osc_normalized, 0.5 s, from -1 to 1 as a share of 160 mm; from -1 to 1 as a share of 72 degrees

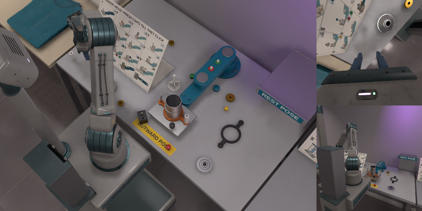R 328 423 162, 0 -1 -100, -77 -64 1, 42. Base. Camera -160 -522 1555, 32 33 -89, 68 -73 -3

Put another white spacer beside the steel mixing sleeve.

[-0.096, 0.680, -0.177, 0.000, 0.000, 0.000, 0.24, 0.000, 0.000, 0.000]
